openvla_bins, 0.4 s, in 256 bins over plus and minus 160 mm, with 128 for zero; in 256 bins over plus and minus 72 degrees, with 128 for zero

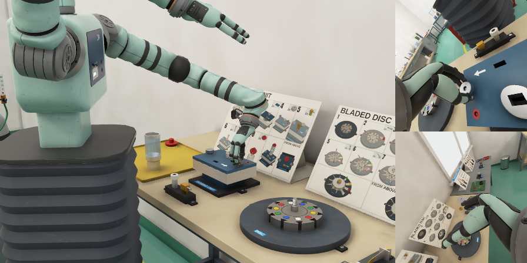R 73 -232 1045, 62 22 76, 59 51 -63, 81, tips 13 -10 103, 18 89 104, 3 90 105. L 133 94 1497, 2 96 28, 50 -25 83, 26, tips 14 -16 105, 20 -55 105, 5 -55 105. Base. Camera 610, -2 -96 -27

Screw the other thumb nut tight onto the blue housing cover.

128 128 128 128 128 128 255 128 128 128 128 128 128 128 128 128 126 132 114 128 128 128 97 128 130 128 128 124 128 128 124 128 128 128 128
